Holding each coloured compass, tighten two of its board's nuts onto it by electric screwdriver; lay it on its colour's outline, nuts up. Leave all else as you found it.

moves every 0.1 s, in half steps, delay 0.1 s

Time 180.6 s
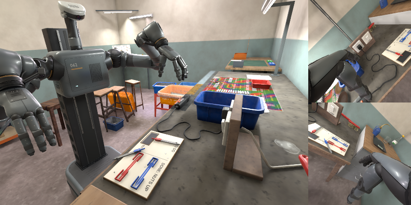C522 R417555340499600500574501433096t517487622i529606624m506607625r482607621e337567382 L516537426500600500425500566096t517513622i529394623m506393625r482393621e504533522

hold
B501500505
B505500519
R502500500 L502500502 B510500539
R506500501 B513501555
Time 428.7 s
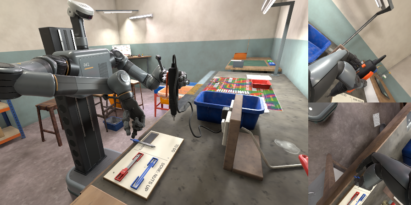C522 R472583382498560420558566547007t517530623i525563625m506544575r487541567e392519356 L516536398470502405405500530041t516482624i526425624m506425625r487461559e487568531

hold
R500502498
R501504494
R501506490
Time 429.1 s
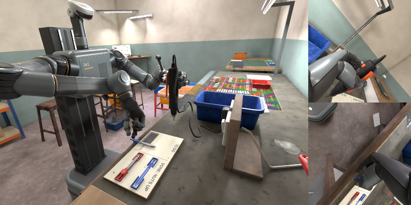C522 R472584381498560420558566547007t517530623i525563625m506544575r487541567e391520356 L516536398470502405405500530041t516482624i526425624m506425625r487461559e487568531

R501506488
R501508488
R499508490
R499506492
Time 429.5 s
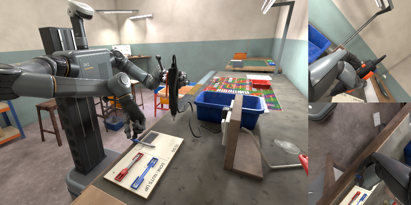C522 R472585379498560420558566547007t517530623i525563625m506544575r487541567e390520355 L516536398470502405405500530041t516482624i526425624m506425625r487461559e487568531

R499504494
hold
hold
hold
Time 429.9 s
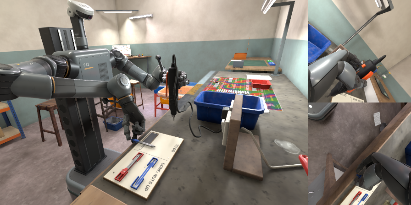C522 R472586378498560420558566548007t517530623i525563625m506544575r487541567e390520355 L516536398470502405405500530041t516482624i526425624m506425625r487461559e487568531

Ri500501500
hold
hold
hold
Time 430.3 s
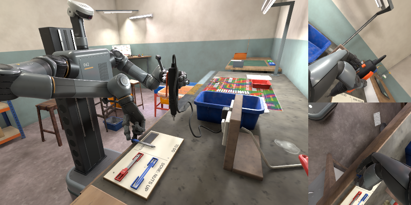C522 R472586378498560420558566548007t517530623i525563625m506544575r487541567e390520355 L516536398470502405405500530041t516482624i526425624m506425625r487461559e487568531

Ri500501500
hold
hold
hold
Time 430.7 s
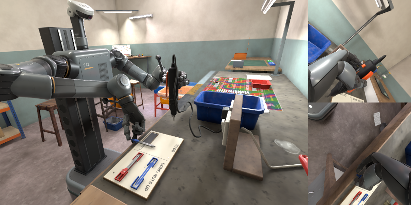C522 R472586378498560420558566548007t517530623i525563625m506544575r487541567e390520355 L516536398470502405405500530041t516482624i526425624m506425625r487461559e487568531

Ri500502501
hold
hold
hold
